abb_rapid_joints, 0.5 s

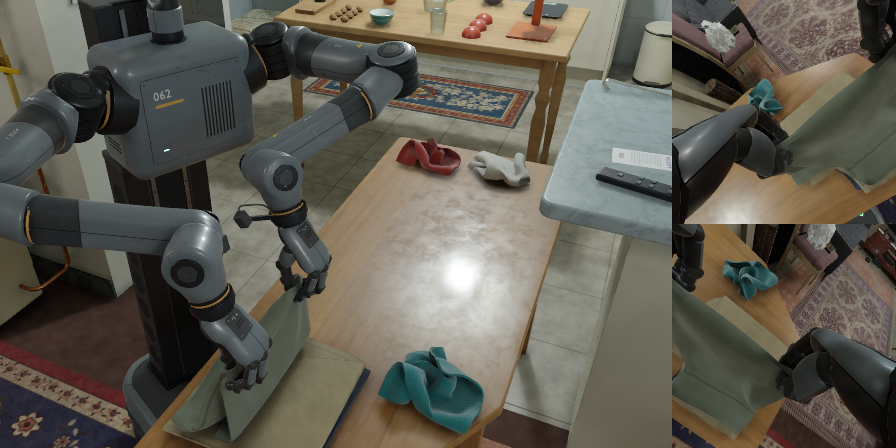R joints 62 70 -65 107 82 -68 22, 567 -198 924, -33 -16 -93, 81 46 -37, 4, tips 17 41 121, 25 61 125, 6 62 125, -13 58 122. L joints 87 40 -88 116 73 -83 118, 475 -18 922, -33 -14 -93, -86 -36 36, 3, tips 18 -42 121, 25 -62 125, 6 -61 125, -13 -55 121. Torso joints 635. Base. Camera 1193 -510 1657, -63 53 -57, 65 76 -1
T_ROB_R: MoveAbsJ [61.5,70.5,-65.0,107.4,81.8,-67.5,21.8], vmax, fine, tool0;
T_ROB_R: g_MoveTo 3.7;
T_ROB_R: Set_thumb [17.3,41.3,121.3];
T_ROB_R: Set_index [24.8,60.9,124.8];
T_ROB_R: Set_middle [5.6,62.1,124.6];
T_ROB_R: Set_ring [-13.5,57.5,121.9];
T_ROB_L: MoveAbsJ [87.3,40.4,-87.6,115.9,72.8,-83.0,118.0], vmax, fine, tool0;
T_ROB_L: g_MoveTo 3.0;
T_ROB_L: Set_thumb [18.0,-42.2,121.5];
T_ROB_L: Set_index [24.8,-62.0,125.3];
T_ROB_L: Set_middle [5.6,-61.5,125.0];
T_ROB_L: Set_ring [-13.3,-55.5,121.5];
Set_torso [634.9];
Set_base [0.0,0.0,0.0];

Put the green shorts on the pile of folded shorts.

T_ROB_R: MoveAbsJ [63.2,58.7,-67.9,93.2,80.2,-68.7,18.6], vmax, fine, tool0;
T_ROB_R: g_MoveTo 0.0;
T_ROB_R: Set_thumb [21.3,67.5,108.2];
T_ROB_R: Set_index [22.8,42.4,117.5];
T_ROB_R: Set_middle [5.6,51.1,120.6];
T_ROB_R: Set_ring [-13.5,55.5,120.9];
T_ROB_L: MoveAbsJ [82.8,40.2,-89.0,107.6,71.8,-77.4,110.2], vmax, fine, tool0;
T_ROB_L: g_MoveTo 0.0;
T_ROB_L: Set_thumb [20.9,-68.2,108.3];
T_ROB_L: Set_index [22.9,-40.6,116.7];
T_ROB_L: Set_middle [5.6,-51.5,120.6];
T_ROB_L: Set_ring [-13.4,-54.3,121.3];
